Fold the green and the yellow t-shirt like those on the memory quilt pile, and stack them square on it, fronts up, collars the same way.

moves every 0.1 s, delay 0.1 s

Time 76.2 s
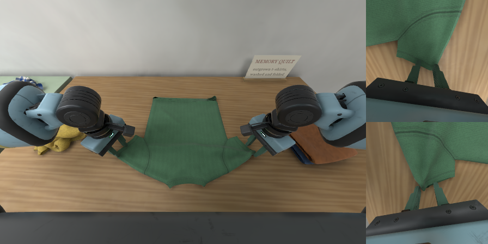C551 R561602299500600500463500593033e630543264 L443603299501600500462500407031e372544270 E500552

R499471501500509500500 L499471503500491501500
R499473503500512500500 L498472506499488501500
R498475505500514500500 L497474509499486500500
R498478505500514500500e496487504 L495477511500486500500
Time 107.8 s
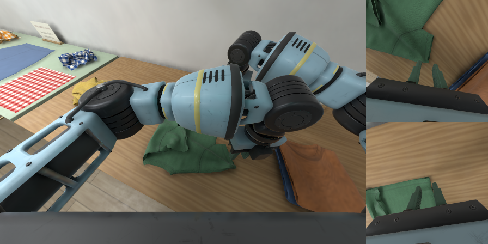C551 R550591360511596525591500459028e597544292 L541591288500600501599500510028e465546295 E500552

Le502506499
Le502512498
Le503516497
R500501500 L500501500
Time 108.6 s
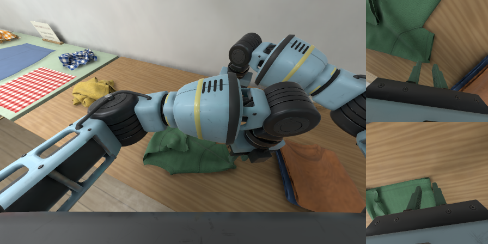C551 R550595362506598519591502459028e596546292 L541595287498600500600502508028e467552294 E500552

R501524502492499507500 L500523496499503503500e504510497
R500522500494500505500 L500521498e503514497
R499516500 L500516499500501501500e501509498
R500508500 L500509500
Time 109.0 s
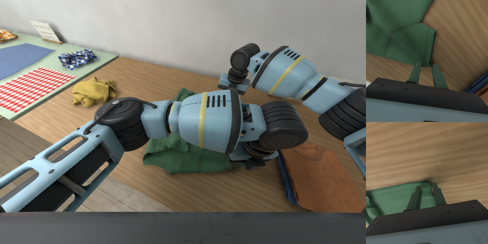C551 R550604362499599510591505459028e595551292 L541604285495600500600505505028e468556292 E500552

R500504500500500500500 L500504500
hold
R500500500
hold
hold
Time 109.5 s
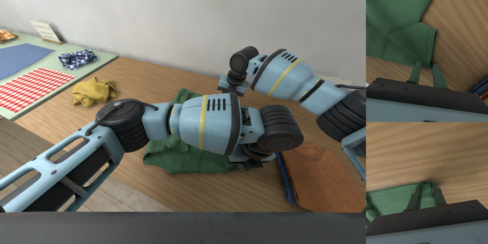C551 R550605362499599510591505459028e594551292 L541605285495600500600505505028e468556292 E500552

R501502500 L500501500
R501503500 L501502500500499500500
R501504500 L501503500
R500503501 L500503500
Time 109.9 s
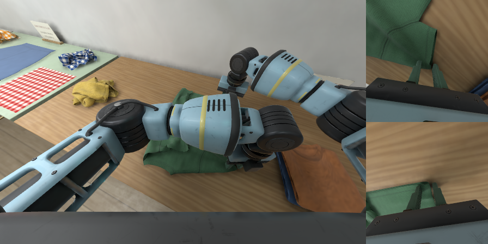C551 R551606362499599510591505459028e595552292 L541606285495600500600505506028e468557292 E500552

R500503501 L499503500
R500503500 L500503500
R500504500 L500503500
L500503500
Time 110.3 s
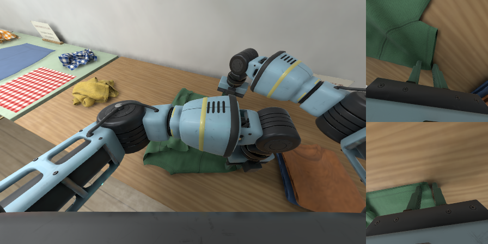C551 R551606362499599510591505459028e595552292 L541607285495600500600505506028e468557292 E500552

L500503501
L500504500
hold
R499504500500500500496 L499503500500500500493
R499504501 L498503500
R498504501500500500495 L498503500500500499496
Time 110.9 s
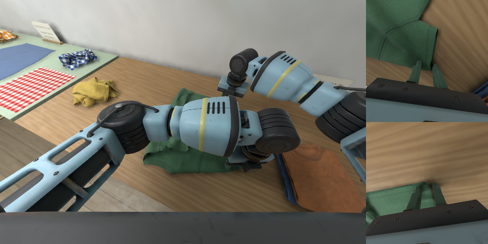C551 R551606362499599511591506459024e595552292 L541607285494600500600506506022e468558292 E500552

R498504501 L498503500
R498504501499499500494 L498503501499500500495
R497504501 L497503500
R498504501500500499496 L497503500500500500496
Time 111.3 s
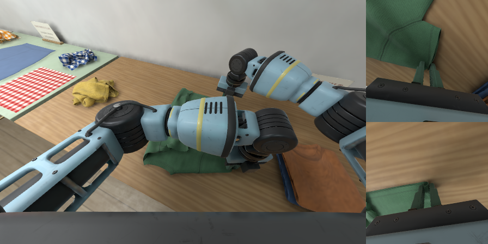C551 R550606363498599510591506460013e594552293 L540607285495600500600505506014e466558293 E500552

R497504501 L497503501
R497504501500500500495 L497503501500500500495
R496504502499500500495 L496503500500500500495
L496503500
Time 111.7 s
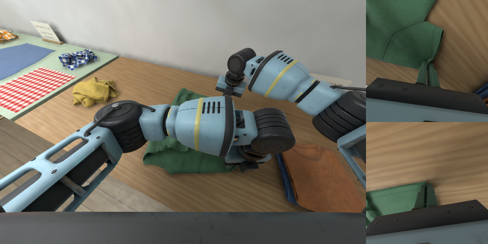C551 R549606363498599511591506460003e592552293 L539607285495600500600505506003e465558293 E500552

R498504501
hold
hold
R499503500
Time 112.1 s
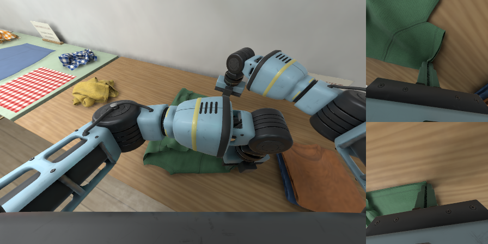C551 R548606364499600510591505459003e592552294 L538607285495600500600504506003e465558293 E500552

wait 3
R499502501 L499500501500501500500
R499501501501500499500 L499497501501503500500
R499498500501500498500 L498490501501504499500
R499495500501500498500 L498483501499504498500
R498492501501500498500 L496478502498505497500e492483506
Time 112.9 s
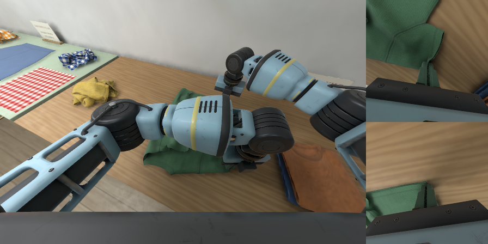C551 R548606363500599511591504459003e591552293 L538605285496600501600504502003e464557294 E500552

R497491501501500497500 L494476503499506497500e490477507
R496491501501500497500 L492475504499506497500e488481506
R496491502501500497500 L490476504498507497500e487488505
R496491502500500497500 L488478505498506497500e485491505
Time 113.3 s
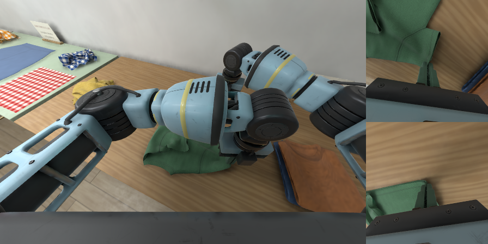C551 R546602364504599512591501459003e589549295 L535593287501600499600499493003e458549297 E500552

R495491502500500497500 L487479506499506497500e483492505
R494492503501500497500 L485480507499506497500e480491505
R494493503501500497500 L484481507498506497500e480494504
R493493503501500497500 L483483508499506496500
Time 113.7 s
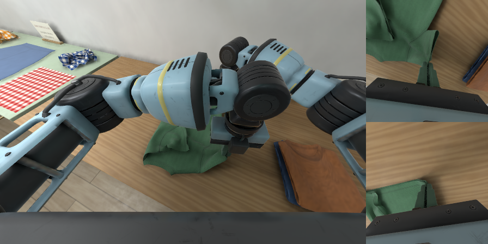C551 R545598365508599513591498459003e586547296 L530585289505600497599494485003e452545298 E500552

R492494503501501497500 L481485508499507496500
R492495503501501497500 L480486509499506497500
R492495504501500497500 L479488510499506497500
R493496504501500497500 L478490510499506497500
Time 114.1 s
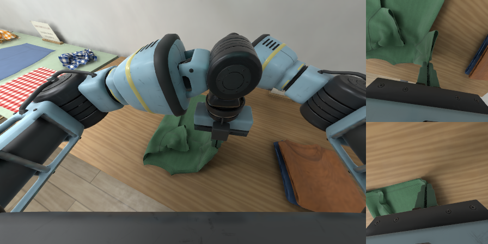C551 R541596366513598514591494459003e582545297 L522578293511599495596488476003e442545300 E500552

R491497503501500497500 L478492510499506497500
R491498503501500497500 L478495510499506496500
R491499504501500497500 L477496510500506496500
R492499505501500497500 L476498510500506497500
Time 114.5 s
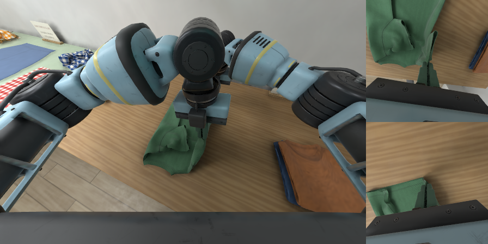C551 R538594368517597516591491459003e576544298 L512574297516598492593483467003e431546300 E500552

R491500504501500497500 L477500510499506497500
R492501503 L478503511499506496500
R492502504501500497500 L478505510500506496500
R492502504501500497500 L479507510500506496500
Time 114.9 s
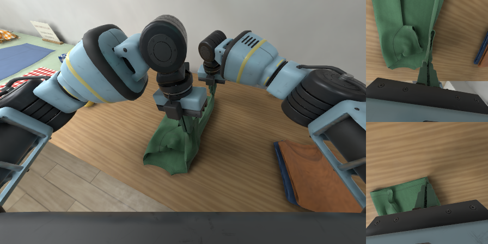C551 R534594370521596517590487458003e569544299 L501575302521597490588477458003e417550297 E500552

R492503503501500497500 L479509510500506496500e476507492
R493504503501500497500 L480510509500506496500
R493505503501500497500 L481512508500506496500
R494506503501501497500 L483514508500506496500
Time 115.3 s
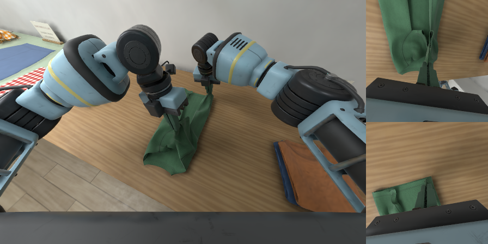C551 R530596371526595518589484458003e562544300 L492579306526596488582472450003e407554294 E500552

R494506503501500497500 L484516508500506496500
R495507502501500497500 L485517507501506496500
R495507502501500497500 L487518506501506496500
R496507502501500497500 L489520505500506496500
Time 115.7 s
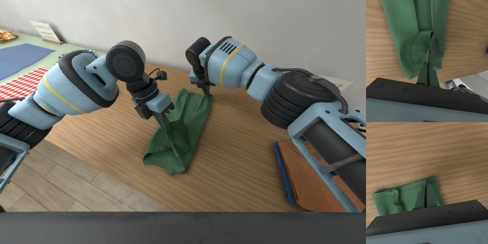C551 R528598372530594519588481458003e558545299 L485585309530594486576468443003e401558290 E500552

R496508502501500497500 L490521504500505496500
R498508501500500497500 L492521503501505496500
R498508501500500497500 L494521503501506496500
R499507501501500498500 L496520502501505496500
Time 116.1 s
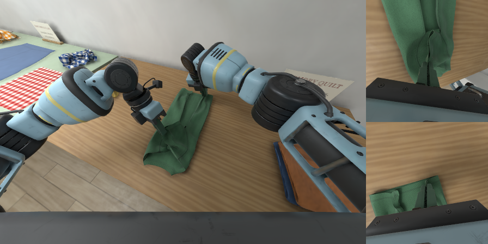C551 R527602373534592520588477457003e553547299 L481594311534593484569464437003e396564286 E500552

R499507500501500498500 L498518501501504497500
R501505500 L500512501501503498500
R500504500 L500508500500502499500
L500503500500501499500
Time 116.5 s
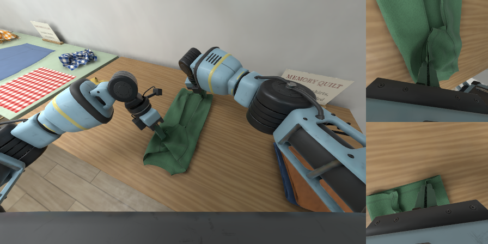C551 R526605373536591521587475457003e550549298 L480602312538591483562461432003e395569283 E500552

R500500500500500499500 L500501500
R500500500
hold
R499500500500500500511 L500500500500500500511
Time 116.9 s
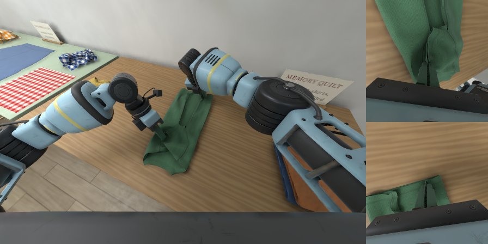C551 R526605373537590521587474457003e550549298 L480603312538591482561461432003e394569283 E500552

R498499501 L498498502
R496498502500500500512 L497497504500500500516
R495497502 L496497504
R494497502500500500504 L496497504500500500504
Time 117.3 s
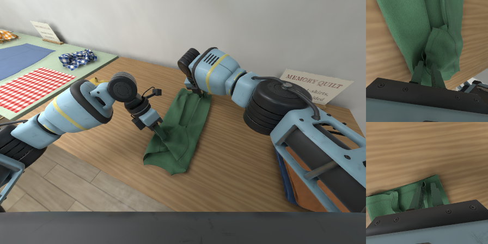C551 R526604374537590521586474457024e548548298 L479602312538591482562461432024e394569283 E500552

R496496502 L497496504
R497494501 L498495503
R498490499500498501500 L498493501
R498484496499495502500 L497491500501501501500
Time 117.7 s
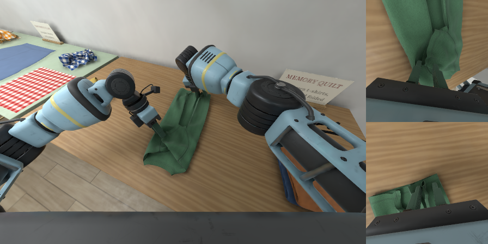C551 R523602374537591521587474457028e546547298 L478600314538591482561461432028e394568283 E500552

R498474492497491504500 L495486501502502503500
R496468487495488505500e532481504 L493481501503502504500
R497476483495485504500e534484503 L493481500503502504500
R499487481496484502500 L494485499503503504500
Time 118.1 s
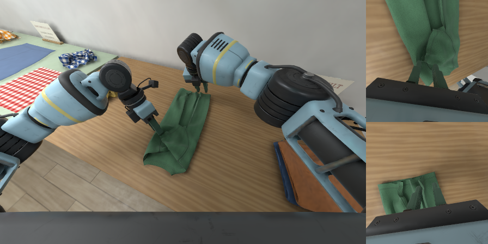C551 R522591370529593522593478472028e559540300 L475593314534593485561466429028e393563285 E500552

R503494478496484501500 L496492498503505503500
R506496475496484502500 L498497497503506501500
R509497472497483502500 L499500496504506501500
R512497470497483501500 L499500495504507501500
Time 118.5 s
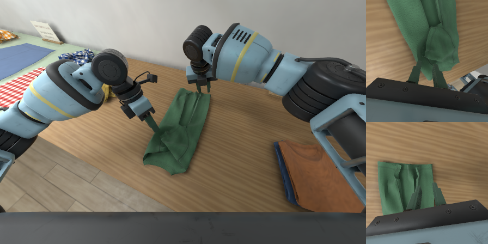C551 R524587360521595523598480497028e575540298 L474590313530594487557471423028e393561285 E500552

R514498469496483501500 L499500495503507501500
R514499468496483501500 L499500495503507501500
R515499467496483501500e536499488 L500500493504507501500
R515499466496483501500 L500500492504507501500
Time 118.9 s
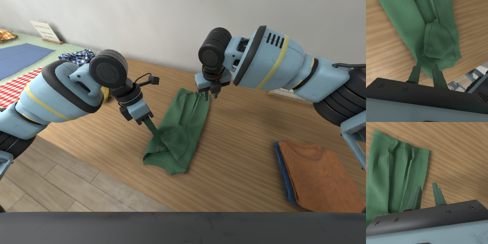C551 R529586346513596524595481523028e592540294 L473589311527596489549477416028e393560285 E500552

R513499466496483502500 L501500492503506501500
R512500466496483502500 L501500492503506502500
R510499466496484501500 L502499491504507502500
R508500466496484501500 L503500490504507501500
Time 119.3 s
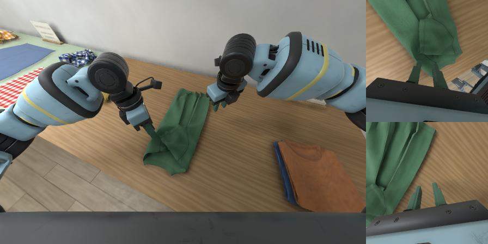C551 R535586331505597522587485547028e604541288 L474590307524597492541482410028e393560285 E500552

R504500468496483501500 L503500489503507501500
R500501470496483501500e514499491 L504500488503507501500
R496501471497483501500e511498493 L504500488504507501500
R493500472498483501500 L505500487504507501500
